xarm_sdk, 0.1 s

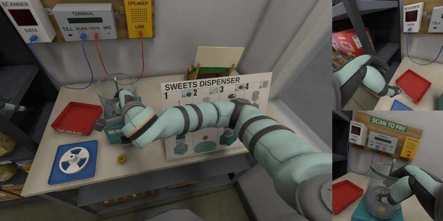R 486 7 218, 48 44 -76, 87 -33 36, 28, tips 13 17 105, 18 57 105, 4 59 105. L 497 241 286, 40 -41 -82, -70 -71 0, 46, tips 13 -10 105, 18 -68 105, 3 -69 105. Base. Head -19 42. Camera 136 -26 568, 61 -24 -75, -32 -95 4
right.set_servo_cartesian([485.8, 6.7, 217.9, 154.7, -32.9, 84.0])
right.set_gripper_position(296)
right.move_thumb(13.0, 17.3, 104.6)
right.move_index(17.5, 56.5, 105.3)
right.move_middle(3.8, 59.5, 104.8)
left.set_servo_cartesian([497.1, 241.3, 286.0, 179.7, -34.9, -44.6])
left.set_gripper_position(489)
left.move_thumb(12.5, -9.6, 104.7)
left.move_index(17.8, -68.3, 105.4)
left.move_middle(3.5, -68.8, 105.3)
base.move(0.0, 0.0, 0.0)
head.move(-19.0, 42.0)

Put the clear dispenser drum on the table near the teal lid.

right.set_servo_cartesian([485.8, 6.7, 218.0, 154.8, -32.9, 83.8])
right.set_gripper_position(211)
right.move_thumb(13.0, 22.3, 104.6)
right.move_index(17.5, 51.5, 105.4)
right.move_middle(3.8, 55.5, 104.9)
left.move_thumb(12.2, -10.4, 103.9)
left.move_index(17.7, -68.9, 105.4)
left.move_middle(3.5, -69.1, 105.0)
base.move(0.0, 0.1, 0.0)
head.move(-18.9, 42.0)
